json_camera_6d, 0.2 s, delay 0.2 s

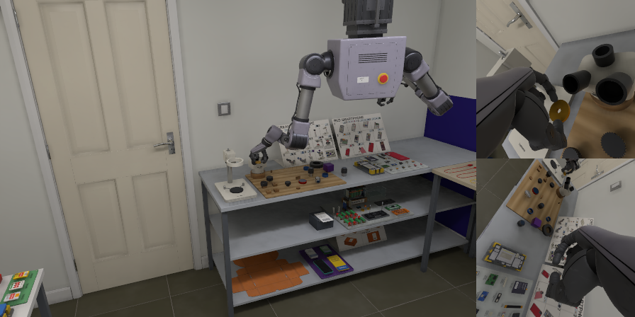R 888 -325 2102, 26 73 63, -96 25 11, 4, tips 15 33 108, 22 60 109, 5 44 74, -11 40 66, -27 38 59. L 120 25 2086, 5 94 33, 94 7 -34, 18, tips 14 -23 109, 23 -69 110, 5 -45 63, -12 -43 56, -28 -40 51. Base. Camera 1639, -5 -94 -33
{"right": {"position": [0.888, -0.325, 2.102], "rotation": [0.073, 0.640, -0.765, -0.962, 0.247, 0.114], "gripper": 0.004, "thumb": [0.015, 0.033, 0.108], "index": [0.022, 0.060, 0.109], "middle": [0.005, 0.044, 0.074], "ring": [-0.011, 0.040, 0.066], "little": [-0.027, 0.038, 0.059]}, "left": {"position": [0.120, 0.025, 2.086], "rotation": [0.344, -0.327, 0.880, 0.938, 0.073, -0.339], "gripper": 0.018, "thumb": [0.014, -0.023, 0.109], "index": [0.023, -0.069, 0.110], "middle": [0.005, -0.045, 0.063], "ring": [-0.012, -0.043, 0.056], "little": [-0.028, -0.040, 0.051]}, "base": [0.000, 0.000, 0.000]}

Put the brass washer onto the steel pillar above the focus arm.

{"right": {"position": [0.888, -0.324, 2.103], "rotation": [0.073, 0.640, -0.765, -0.962, 0.248, 0.115], "gripper": 0.004, "thumb": [0.015, 0.032, 0.109], "index": [0.022, 0.061, 0.109], "middle": [0.005, 0.044, 0.074], "ring": [-0.012, 0.040, 0.065], "little": [-0.027, 0.038, 0.059]}, "left": {"position": [0.084, -0.079, 2.052], "rotation": [0.263, -0.329, 0.907, 0.964, 0.043, -0.264], "gripper": 0.004, "thumb": [0.016, -0.029, 0.107], "index": [0.022, -0.064, 0.108], "middle": [0.005, -0.045, 0.063], "ring": [-0.012, -0.043, 0.056], "little": [-0.028, -0.041, 0.051]}, "base": [0.000, 0.000, 0.000]}
